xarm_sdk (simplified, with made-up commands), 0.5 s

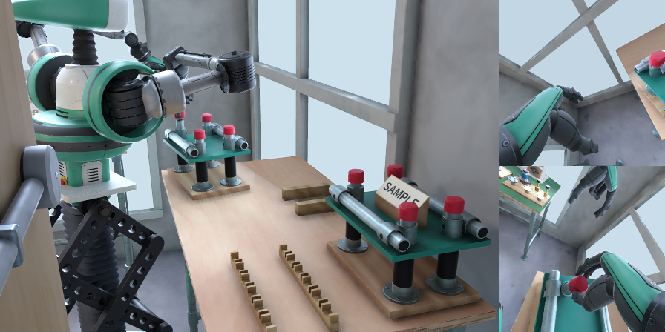R 398 142 233, -1 0 -100, 66 75 0, 26, tips 15 25 124, 25 66 125, 6 67 125, -10 43 56, -22 42 51. L 463 350 282, 0 1 -100, -99 16 0, 87, tips 15 4 124, 24 -98 125, 6 -98 125, -10 -41 66, -21 -39 59. Base. Camera -485 -1239 566, 62 72 -32, 75 -66 -3
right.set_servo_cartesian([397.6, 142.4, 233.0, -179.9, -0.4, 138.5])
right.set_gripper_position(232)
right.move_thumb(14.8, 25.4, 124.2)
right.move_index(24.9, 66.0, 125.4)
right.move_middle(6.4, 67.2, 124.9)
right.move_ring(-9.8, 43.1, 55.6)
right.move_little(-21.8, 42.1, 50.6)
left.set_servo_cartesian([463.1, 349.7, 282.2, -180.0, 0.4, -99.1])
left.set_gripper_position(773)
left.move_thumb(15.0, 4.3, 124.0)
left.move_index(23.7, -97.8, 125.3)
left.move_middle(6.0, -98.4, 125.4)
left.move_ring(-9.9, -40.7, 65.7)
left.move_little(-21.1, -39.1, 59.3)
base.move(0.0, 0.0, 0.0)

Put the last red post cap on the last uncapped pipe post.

right.set_servo_cartesian([399.0, 142.5, 225.3, -179.8, -1.5, 138.5])
right.set_gripper_position(97)
right.move_thumb(20.8, 64.6, 107.1)
right.move_index(21.2, 45.3, 117.7)
right.move_middle(5.3, 47.9, 116.3)
right.move_ring(-10.0, 43.3, 55.6)
right.move_little(-21.4, 42.2, 50.4)
left.set_servo_cartesian([463.1, 349.3, 282.3, -180.0, 0.4, -99.1])
left.set_gripper_position(779)
left.move_thumb(14.7, 5.3, 124.6)
left.move_index(23.7, -98.1, 125.2)
left.move_middle(6.5, -98.8, 125.4)
left.move_little(-21.6, -39.1, 59.5)
base.move(0.1, 0.0, 0.0)
